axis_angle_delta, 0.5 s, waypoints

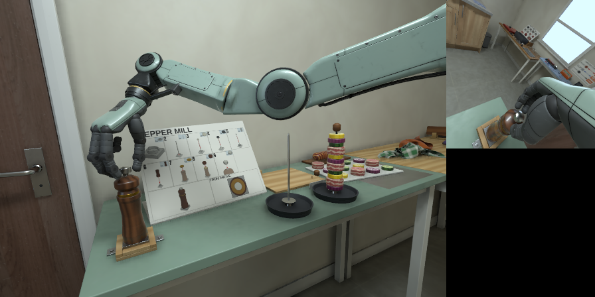R 810 134 201, 0 0 -100, 23 97 0, 35, tips 19 29 149, 31 83 150, 8 84 150, -14 49 80. Base. Camera 404 488 325, 40 -90 -19, -92 -39 -6

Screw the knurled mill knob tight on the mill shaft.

position: 0.0 0.0 0.0; gripper: 2.7; thumb: 0.0 0.4 0.0; index: 0.0 -0.3 -0.1; middle: 0.0 -0.4 0.0; ring: 0.0 0.0 0.0
